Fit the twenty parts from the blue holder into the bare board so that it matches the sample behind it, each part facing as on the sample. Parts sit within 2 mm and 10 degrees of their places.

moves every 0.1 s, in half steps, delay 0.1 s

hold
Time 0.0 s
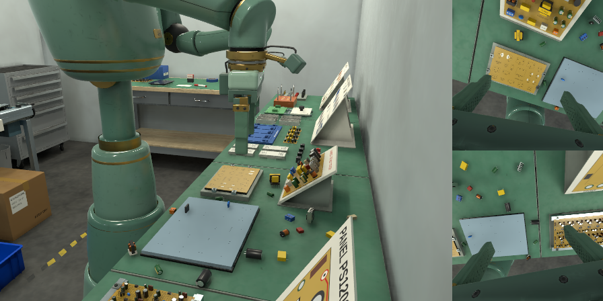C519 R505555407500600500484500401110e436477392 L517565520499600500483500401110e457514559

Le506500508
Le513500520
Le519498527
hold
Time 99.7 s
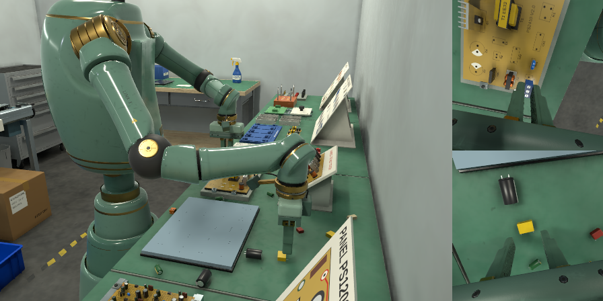C519 R530624427500600501517499598041e458567424 L497619553499600500404499529011e474558621

R498512500 L500514500500500500500
R498504502
hold
hold
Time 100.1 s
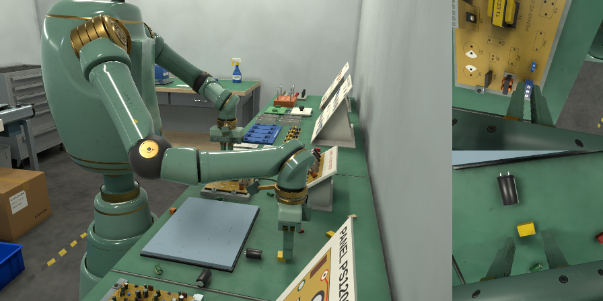C519 R530626427500600500517500599041e458568424 L497621553499600500404499529011e473559621

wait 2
L498500500
L498502500
L498504500
L500504500
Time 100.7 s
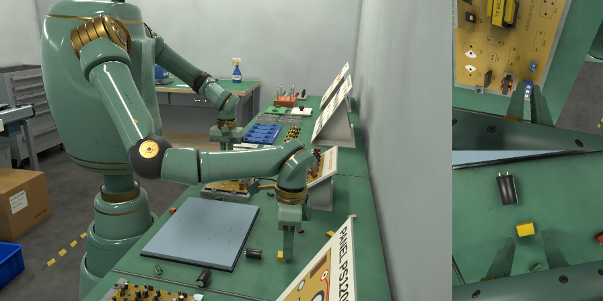C519 R530626427500600500517500599041e458568424 L496621553499600500404499529011e473559621

L500504500
L500506500
L498508500
L498506500
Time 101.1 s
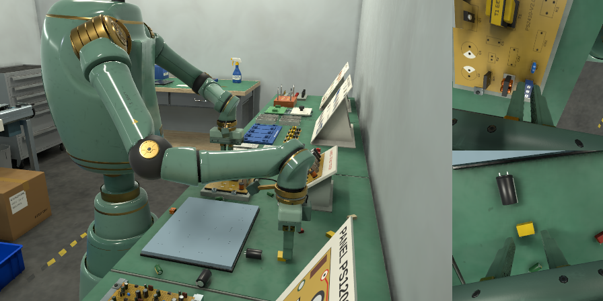C519 R530626427500600500517500599041e458568424 L497623553499600500404499529011e473560620

hold
hold
R500500500 L500502500500500502514
R500502500 L500502500500500502507
R500506500 L500500500
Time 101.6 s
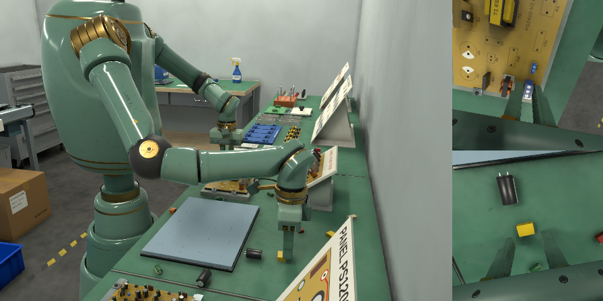C519 R530626427500600500517500599041e458568424 L497623553498600501404498529018e473560620

R500508500 L498492500
R498510500 L498488500
R498510498 L500486500
R498510500 L500488500
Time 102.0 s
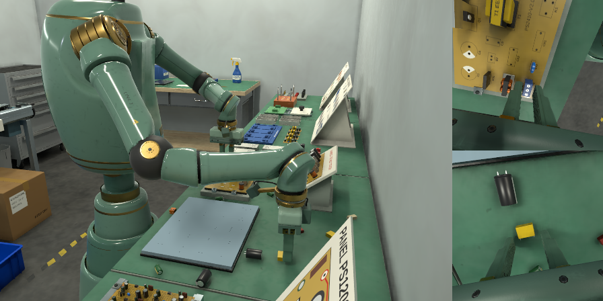C519 R530629427500600500517500599041e458568425 L496621553498600501404498529018e474559620

R500510500 L500488500
R500508500 L500490500
hold
hold
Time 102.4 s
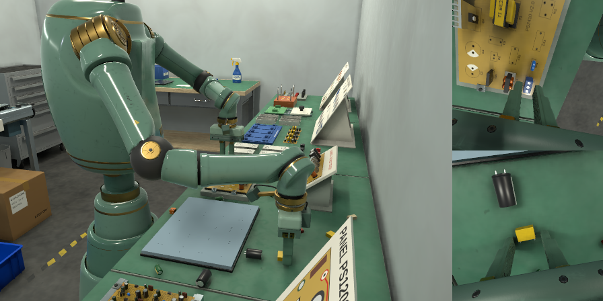C519 R531630427500600500517500599041e458568425 L497619553498600501404498529018e474558621

hold
R500500500502500500479
hold
R500498500500500500500
R498498500
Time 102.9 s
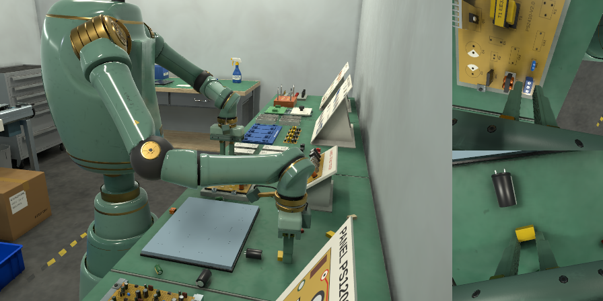C519 R531630427500600501517499599025e458568425 L497619553498600501404498529018e474558621

hold
R498500500500500500495
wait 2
R500490500 L498490500498500500504
R497480505502504500500 L498480498498496498500
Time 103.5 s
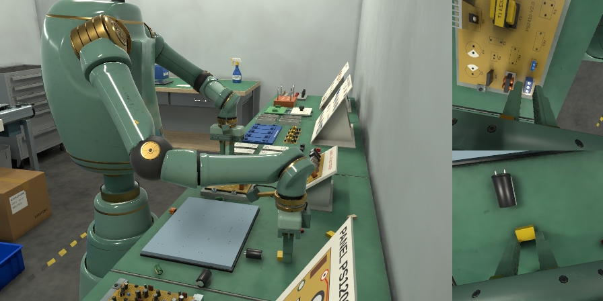C519 R530630427500600501517499599025e458568425 L497619553498600500404498529022e474558621

R489468525508514500500 L499468488494484499500
R478464552515526503500 L500464473488468501500
R463468586524542507500e474518503 L500470453478446505500e497508495
R453474614535556511500e465524508 L501482438471428508500
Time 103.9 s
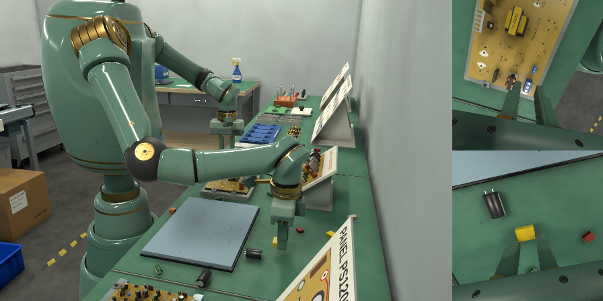C519 R526623437500599510535490593025e454570424 L497612547498600491400499507022e475557621

R445476633540566516500e461526508 L501486430466418513500
R441474637541568522500e461524508 L501484428463416516500
R440476640543566528500e462524512 L503484428464416522500
R440474640542566532500e461526519 L503484426463418528500
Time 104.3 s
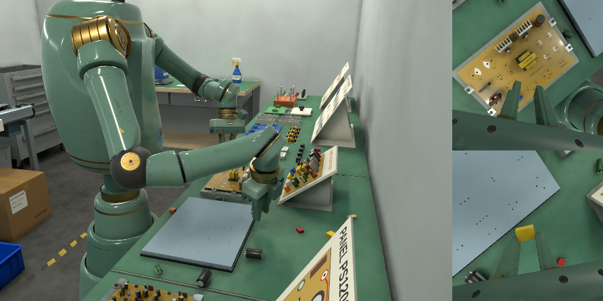C519 R515618464499592538575476561025e445575426 L497609532499594467414482451022e472563618

R440472640541564536500e462528524 L503484426462420535500
R441472637541560540500e461530529 L501482428461422539500
R446474622539550539500e464528532 L501482428462426543500
R455476604532542536500e468524533 L501482430463430545500
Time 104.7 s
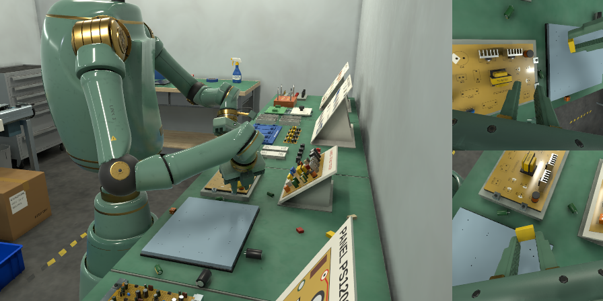C519 R504612491498578563598488519025e437581431 L498606517500583444461448424022e467570613

R470484570522528526500e479518527 L502486440468442542500
R484492538513514514500 L501490455475456534500
R493496516506506507500 L502496469484474522500
L500502480492488510500
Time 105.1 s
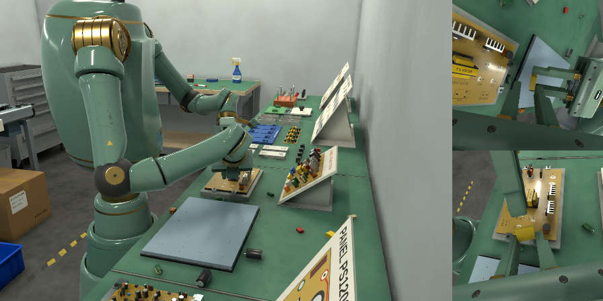C519 R499610501497570571600500504025e434583435 L498604507502572430502430428022e462576607

R500498500500500500500 L500506490
R500500500 L499504494
hold
hold
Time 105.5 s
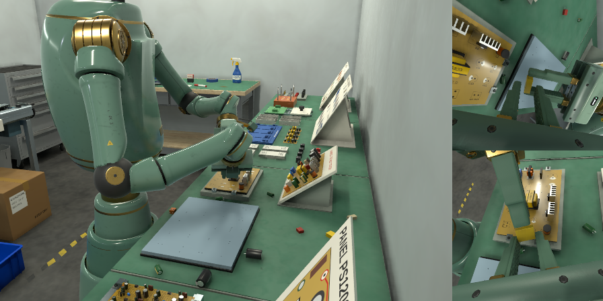C519 R499610501497570571600500504025e434583435 L498605505502571429504429429022e461576606

L500500500
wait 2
L500500498
L499502496
L499504494
L499506494
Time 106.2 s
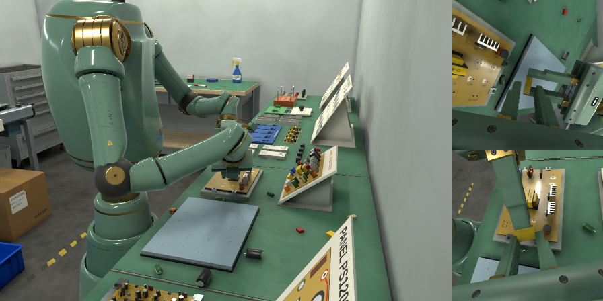C519 R499610501497570571600500504025e434583435 L498605505502571429504429429022e461577605

L500506492
L500508492
L500508492
L498508492
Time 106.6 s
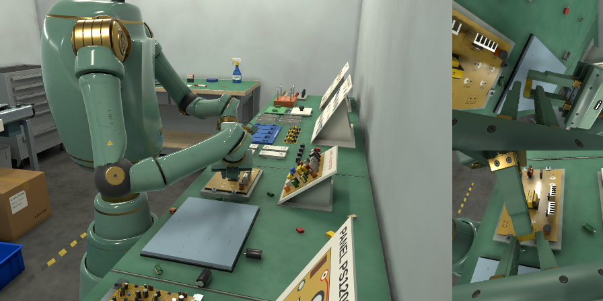C519 R499610501497570571600500504025e434583435 L498607503502571429504429429022e461577604

L498506492500500502500
L501506494
L501504496
hold
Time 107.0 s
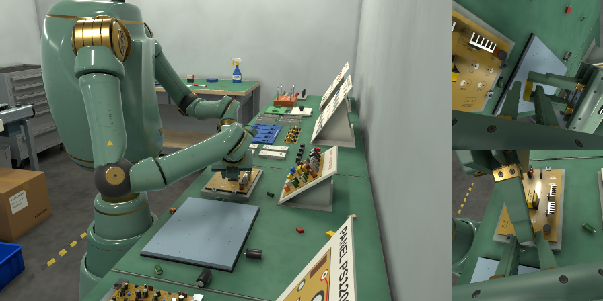C519 R499610501497570571600500504025e434583435 L498608502501571430504430429022e461577602

hold
hold
L498498500500500500484
hold
L500500500
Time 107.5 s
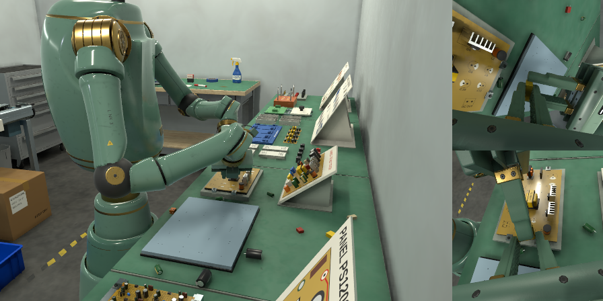C519 R499610501497570571600500504025e434583435 L498608502501571430504430429009e461577602

hold
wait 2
R498498500500500500514
R498498500500500500509
hold
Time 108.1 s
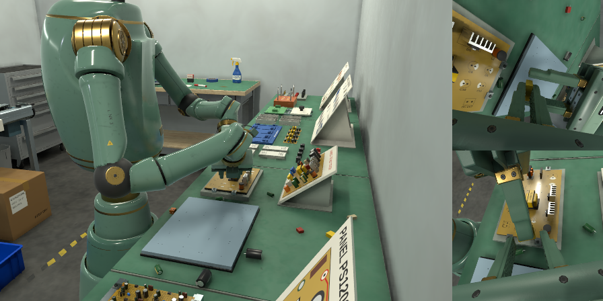C519 R499610501497570571600500504034e434583435 L498609502501571430504430429009e461577602

R500500500
R500496498
R499488496
R501476494 L498498500
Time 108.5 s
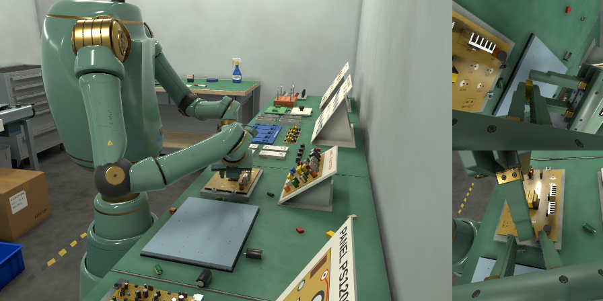C519 R499609501497570571600500504034e435583434 L498609502501571430504430429009e461577602

R504462489498502502500 L499496504500502498500
R514450481493506508500 L498496511505508493500
R528440469484516514500e553462462 L496496521511516483500
R544428458478526521500e574446455 L495502532518532472500
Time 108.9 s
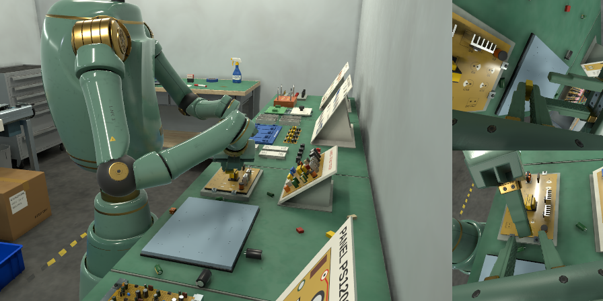C519 R502599497497574567600505498034e441578428 L498608504501573432496432427009e462576604

R558418447471534527500e593424449 L492510541527550462500
R569420438467542528500 L490514547534562456500
R572432435465546528500 L489514552537570455500
R570456434467548526500 L489514552538576457500
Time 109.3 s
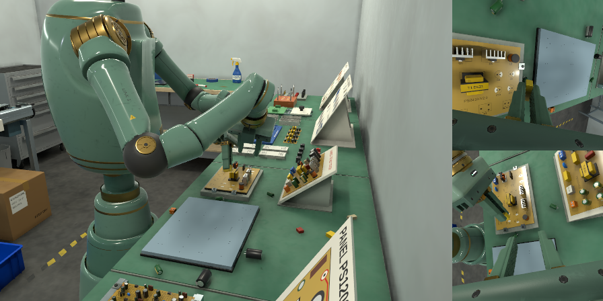C519 R516584485498587549592520468034e460560418 L496610513501586449447457427009e468570608

R570480434466548522500 L489514554537580463500
R570512434465550518500 L487514554538582469500
R572542434464552514500e538484523 L489514554537584474500
R570576436466552511500e528510537 L489514552537584480500
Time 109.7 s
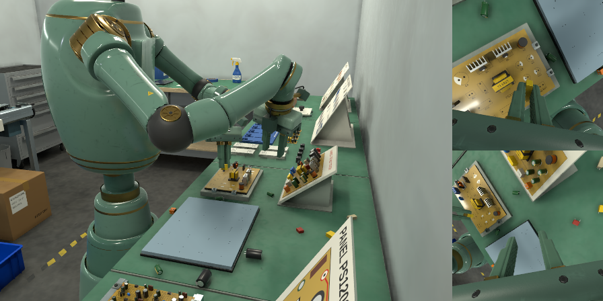C519 R531585471499596527571520433034e471550419 L494613524500596473407490465009e475563609

R571612438465552508500e523530550 L489512552537586484500e523476491
R563638441468548503500 L490512547535578490500
R551646452473540500500 L490510541528564496500
R534630466481528498500 L494514528520546498500
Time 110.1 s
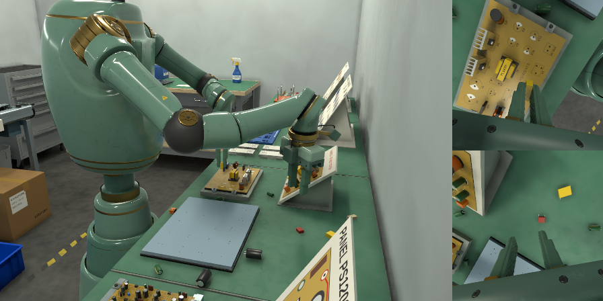C519 R544611459499600506543506410034e476557431 L492616534499600496402500518009e479558608

R515598484489514498500 L495522515510524500500
R505560495495504497500 L497524505504508501500
R500532500 L498520500
R498516502 L498512498
